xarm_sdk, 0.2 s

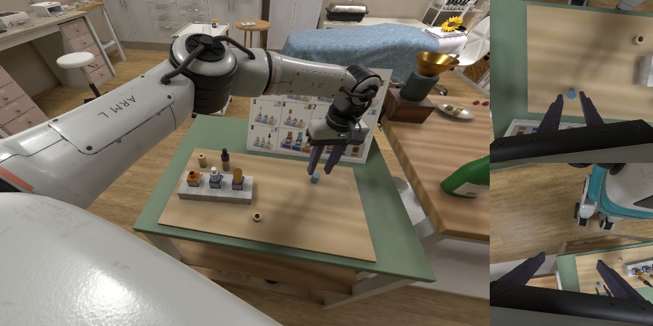R 298 -224 348, 0 0 -100, 0 100 0, 128. L 567 5 70, 0 0 -100, -51 86 0, 40. Base. Head 27 48. Camera 140 36 506, 60 30 -74, 45 -89 0
right.set_servo_cartesian([298.4, -223.8, 347.6, 180.0, 0.0, 180.0])
right.set_gripper_position(850)
left.set_servo_cartesian([566.6, 5.3, 69.5, 179.9, 0.0, -149.4])
left.set_gripper_position(268)
base.move(0.0, 0.0, 0.0)
head.move(27.0, 48.1)

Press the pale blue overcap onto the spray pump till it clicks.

left.set_servo_cartesian([566.6, 5.3, 53.5, 179.9, 0.0, -149.5])
base.move(-0.1, 0.0, 0.0)
head.move(26.9, 48.1)
